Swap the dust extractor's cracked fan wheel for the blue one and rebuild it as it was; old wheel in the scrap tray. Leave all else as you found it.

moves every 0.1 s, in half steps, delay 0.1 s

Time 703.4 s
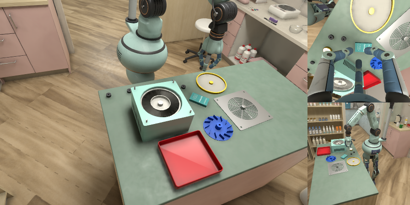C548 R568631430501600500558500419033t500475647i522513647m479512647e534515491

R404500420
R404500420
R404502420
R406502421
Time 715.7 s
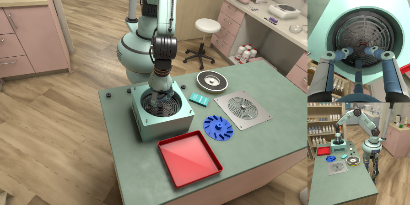C548 R515644386500600500557500418034t500475647i522512647m478512647e514532458

R517500498
R513500499
hold
hold
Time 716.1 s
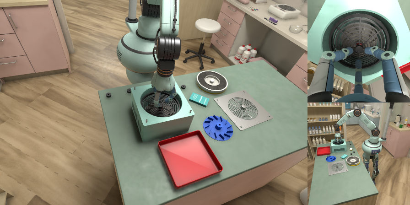C548 R518644386500600500557500418034t500475647i522512647m478512647e516533458

R500500500
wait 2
R500516500
R500532500
R501538499
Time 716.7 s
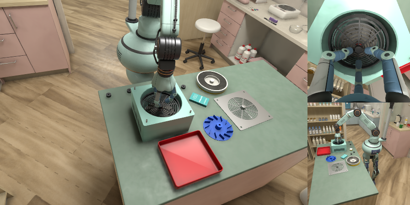C548 R518648386500600500557500418034t500475647i522512647m478512647e516534457

R501530499
R500518500
hold
Rt500505500i496498500m505498500
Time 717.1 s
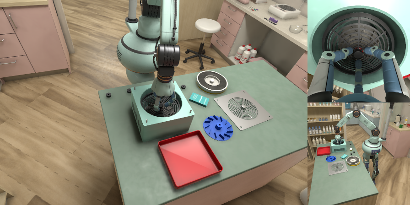C548 R518651386500600500557500418034t500475647i522513647m478512647e516536455

hold
Rt500505500
Rt500505500i496498500m504498500
Rt500505500i496498500m504498500
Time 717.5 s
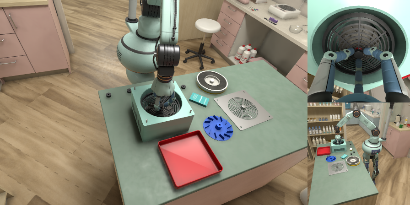C548 R518651386500600500557500418026t500479647i518511646m482510646e516536455

Rt500505500i496498500m504497500
Rt500500499i496498500m500499500
Rt500499500i496497500
Rt500504498i496498498m504497498
Rt500510497i492496496m510495496
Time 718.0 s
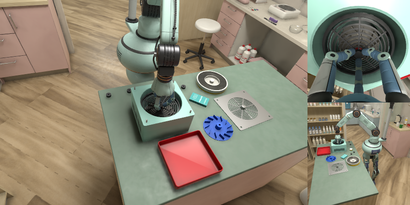C548 R518651386500600500557500418019t500482646i514508646m484509646e516536455

Rt500514494i488494493m515493492
Ri488493493m515492493
Rt500511495
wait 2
R500494497
R501480499
R500456500
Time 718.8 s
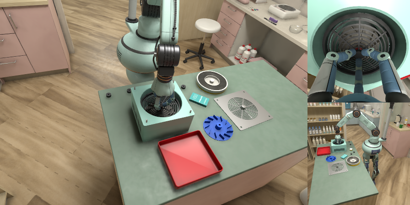C548 R518650385500600500557500418018t500483646i514508646m485509646e516535456

R500438503
R509422510
R526418522
R553442546
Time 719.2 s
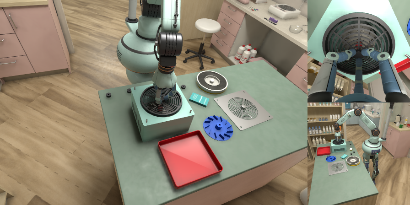C548 R520636387500600500557500418018t500483646i514508646m485509647e516528464

R575474567
R589490576
R590496577
R587498577
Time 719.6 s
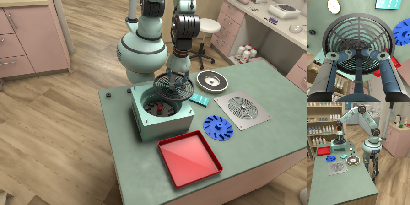C548 R537630401500600499557500418018t500483646i514508646m485509647e524520476

R589498579
R589500576m513491492
R589500576
R590500577
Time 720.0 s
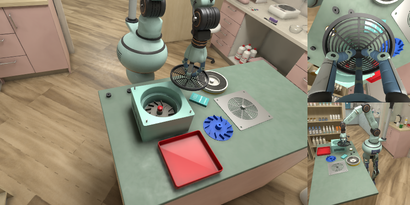C548 R558630420500600499557500418018t500483646i514508646m485509646e531517486

R590500580
R587504577
R589512576
R586526573
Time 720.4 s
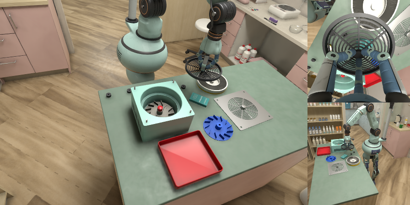C548 R575631435500600499557500418018t500483646i514508646m485509646e537515494

R581542570
R570564561
R559584549
R541596533
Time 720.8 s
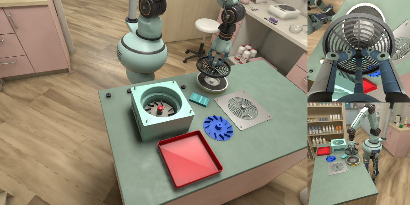C548 R591642450499600500557500418018t500483646i514508646m485509646e548520494

R522596518
R508578506
R501554501
R500532500
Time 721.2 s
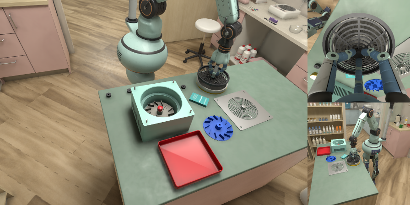C548 R596661453500600500557500418018t500483646i514508646m485509646e557529489

R500520500t500508497i490495495m510493495
R500508500t500503499i497498499m503497499
Rt500499500i501501500m499501500
Rt500497500i503502500m497502500
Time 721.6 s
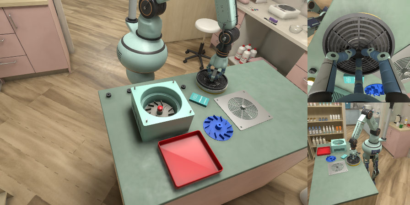C548 R596664453500600500557500418019t500482647i515508646m484509647e559530488

Rt500495500i504502500m496503500
Rt500490500i509505500m492505500
Rt500493500i507504500m494503500
hold
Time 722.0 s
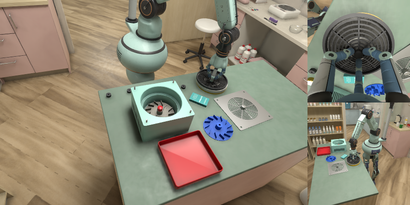C548 R596664453500600500557500418032t500475647i520511646m479513647e559530488

hold
hold
hold
hold
R500488500
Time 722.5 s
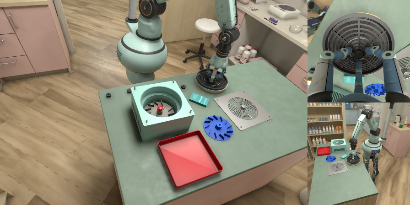C548 R596664453500600500557500418038t500473647i524513646m476514647e559530488

R500474500
R497452497
R492430494
R478408482
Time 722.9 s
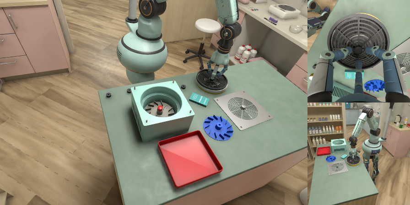C548 R595654453500600500557500418038t500473647i524513646m476514647e553525492

R462398470t500501500m501499500
R441410451t500505498i495498498m505497498
R426430438t500501500i500501500m501500500
R412454426t500504499i495497499m505497498
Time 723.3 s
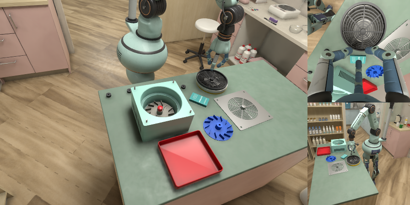C548 R581633441501600500557500418033t500475646i522513646m479512646e540516495

R406474421t500498501i502501501m499501501
R404488420t500499501i500500501
R406496421
R403502418
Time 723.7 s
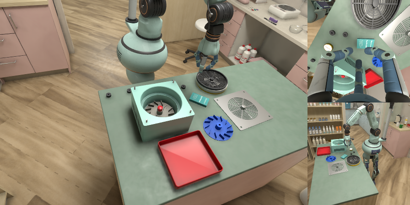C548 R560631424501600501557500418035t500474647i522513647m479513647e532516489

R404502420
R404502420
R404500420
R404502420
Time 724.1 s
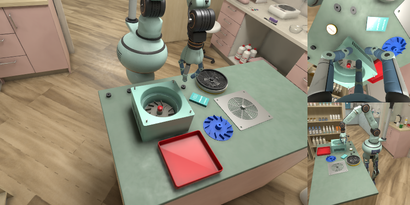C548 R542631408501600501557500418035t500474647i522513647m478513647e525519478

R403504421
R403506421
R407514423
R429542440
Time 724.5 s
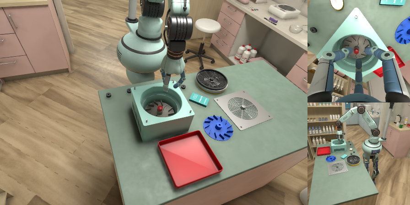C548 R519633389501600501557500418035t500474647i522513647m478513647e516526466

R456570461
R481576482
R495562494
R500536500
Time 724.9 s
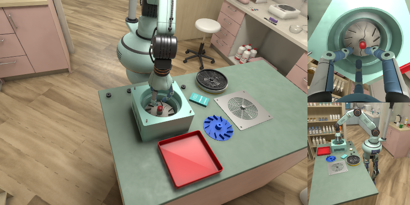C548 R515647386500600501557500418035t500474647i522513647m478513647e514534457

hold
hold
R501500501
hold
hold
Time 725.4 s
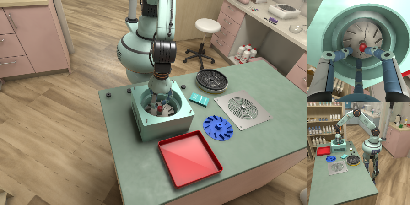C548 R515648386500600500557500418035t500474647i522513647m478513647e514534457

hold
R509500498
R519500497
R519500497
R514500498
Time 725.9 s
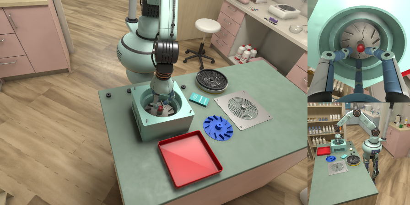C548 R518648385500600500557500418035t500474647i522513647m478513647e515534456

hold
hold
R500500500
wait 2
R500518500
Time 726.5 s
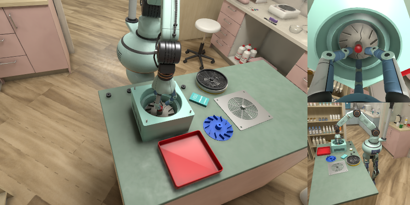C548 R519648385500600500557500418035t500474647i522513647m478513647e516535456

R499534499
R499536499
R500528500
R501516501
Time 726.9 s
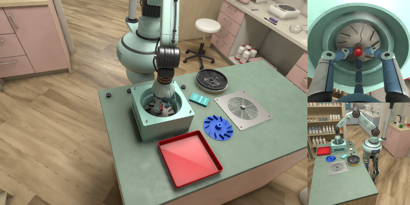C548 R519654385500600500557500418035t500474647i522513647m478513647e516538453

R500504500
hold
Rt500506500i496497500m504497500
hold
Rt500506500i496497500m505497500
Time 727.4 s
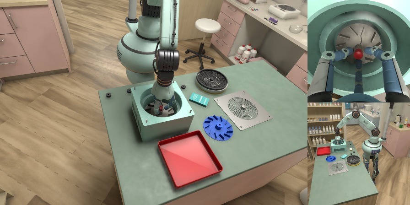C548 R519656385500600500557500418031t500477647i520512647m480512647e516538453

Rt500506500i495497500m505497500
Rt500502500i495498500m505498500
Rt500501499i495498500m505497500
Rt500506498i495497498m505497498
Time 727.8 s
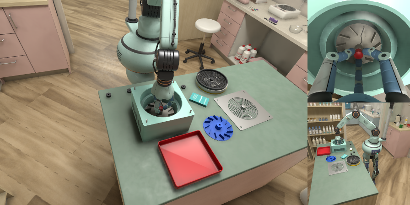C548 R519656385500600500557500418021t500481648i516509647m484509647e516538453

Rt500515493i486492491m514491491
Rt500522489i477487484m523487484
Rt500524487i474485482m526485481
Ri475486483m525485482
hold
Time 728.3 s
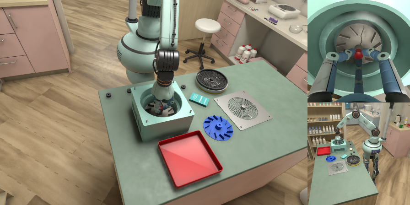C548 R519656385500600500557500418017t500483647i514508646m486508646e516538453

Rm524485483
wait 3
R500494500
R500490500
R500486500
R501482499
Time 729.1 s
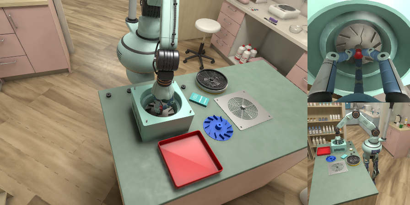C548 R519656385500600500557500418018t500483647i514508646m486509646e516538453

R501478499
R500484500
R499488501
R499488501
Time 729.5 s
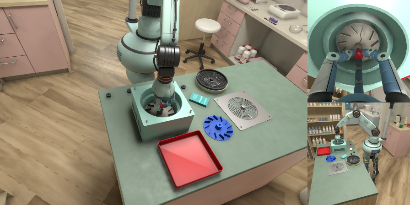C548 R519651385500600500557500418017t500484646i514509646m486508646e516536455

Ri476485483m524484482
R500496500
hold
hold
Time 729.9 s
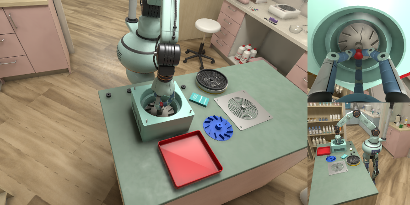C548 R519650385500600500557500418017t500483646i514509646m486508646e516535455

R500488500t500520489i479485485m523485484
R500474500t500518491i481487488m520487487
R500454500t500516492i483488489m518488488
R498436504t500515493i485489491m516489490
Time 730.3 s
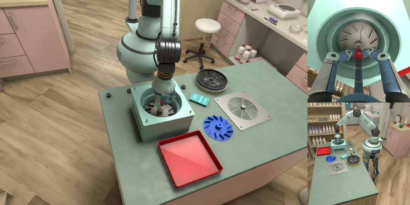C548 R519645385500600500557500418017t500483647i514508646m486508646e516533458

R492426518t500514494i486490492m515489491
R483428540t500513494i487490492m515490491
R469454570m514490492
R458482593i488491493m514491492
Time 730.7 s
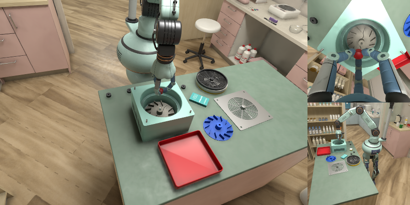C548 R515631394500600500557499418018t500483647i514508646m485508646e514523469

R452496604501500501500t500513494
R449502607m513491492
R450514606
R455528599
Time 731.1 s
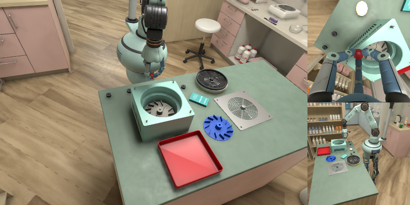C548 R504632416500600499557499418018t500483647i514508646m485508646e510514484

R461552588i488492493
R467576574
R475596550
R486606529
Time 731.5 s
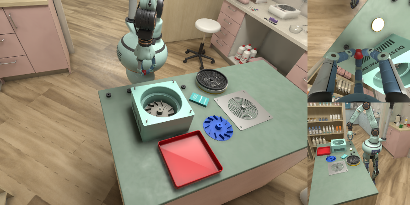C548 R497647432500600500557500418018t500483647i514508646m485508646e507514483

R494608511
R499596501500498500500
R501574501
R500550500
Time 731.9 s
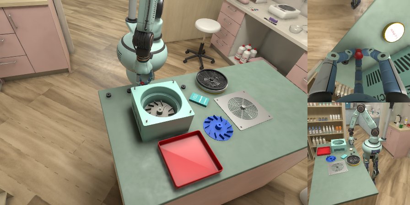C548 R496667434500600500558500419018t500483647i514508646m485508646e505524467

R500530500
R500518500t500509496i492493495m510493495
R500508500t500503499i497498499m503498499
Rt500499500i501501500m499501500
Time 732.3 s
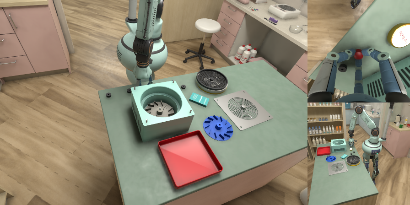C548 R496672434500600500558500418019t500482647i515508646m485508646e504527463

Rt500497500i502502500m497502500
Rt500495500i504502500m495502500
Rt500490499i509505500m491505500
Rt500489499i507504500m493504500
Rt500491499m496503500
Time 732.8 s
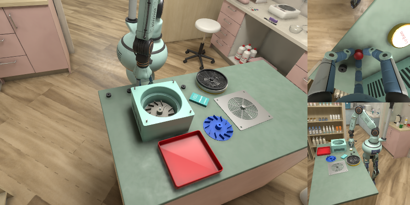C548 R496672434500600500558500418032t500475647i521512646m479512646e504527463

Rt500499500
hold
Rt500503500
Rt500502500
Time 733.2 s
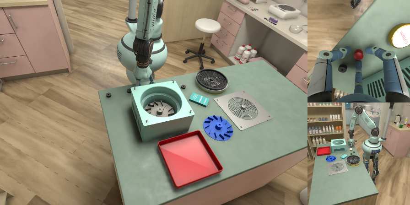C548 R496672434500600500558500418039t500472646i524514646m477513646e504527463

hold
R500498500
R500488500
R500476500
R500456500
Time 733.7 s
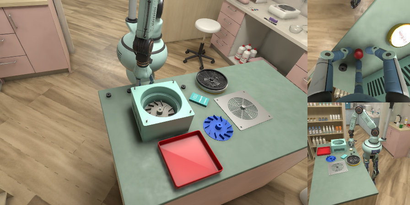C548 R496669434500600500558500419038t500473646i524514646m477513646e505525465

R500438500500498500500
R501412499503484503500
R505394493505468506500
R512390475507454510500
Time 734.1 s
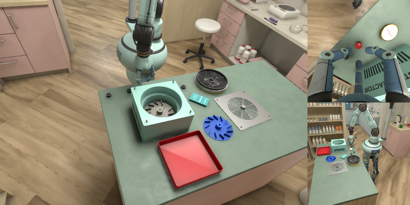C548 R497651433498600501567502426038t500473646i524514646m477513646e507516480

R522396456508446512500
R532416432507444513500
R542438410505442512500
R548466399502442511500
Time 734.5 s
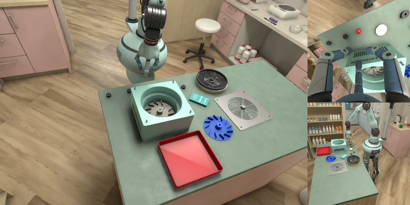C548 R503633419488599503591512460038t500473646i524514646m477513646e512514484

R551486396501444513500
R552498395500444511500
R551506396498444513500
R545520404497444511500
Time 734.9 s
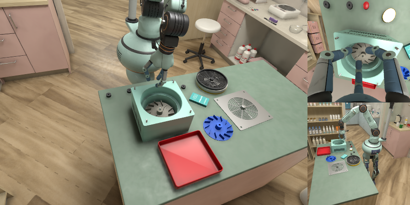C548 R515632394478597495597522505038t500473646i524514646m477513646e519522472

R539540418494444511500
R525574453493444510500
R508598485493446510500
R501588501493460507500
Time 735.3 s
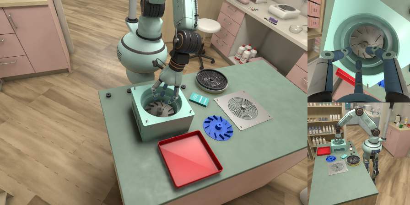C548 R519646385475595484588529538038t500473646i524514646m477513646e524530462

R500564503494474503500
R500536503497486500500
hold
hold
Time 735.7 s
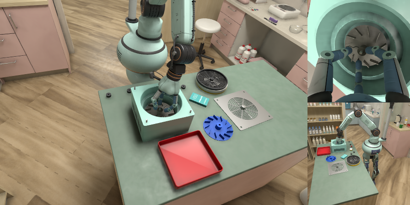C548 R519654385476595478582531548038t500473646i524514646m477513646e525533460

hold
hold
R499518501
R498534504
R500536503499500501500
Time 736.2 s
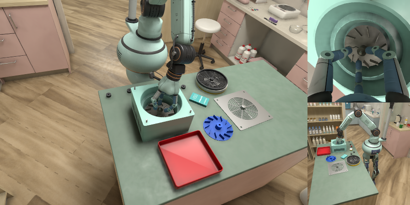C548 R519657386477595478582531548038t500473646i524514646m477513646e525534458

R500528500
R500518500
hold
Rt500504500i498499501m504498500
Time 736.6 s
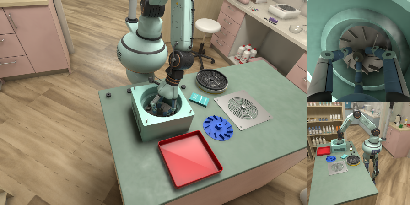C548 R519661386476594478582532548037t500473646i523512645m477513646e526536457

hold
Rt500504500i498500501
Rt500504500i497500501m504498500
Rt500504500i497500501m504498500
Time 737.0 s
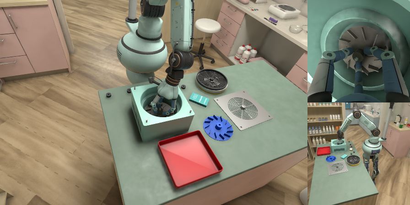C548 R519661386476594478582532548030t500477646i520510645m480512646e526536457

Rt500504500i497500501
Rt500499500i497499501m499500500
Rt500501500i501501501m501499500
Rt500506497i494497497m509495496
Rt500514494i487494493m517491491
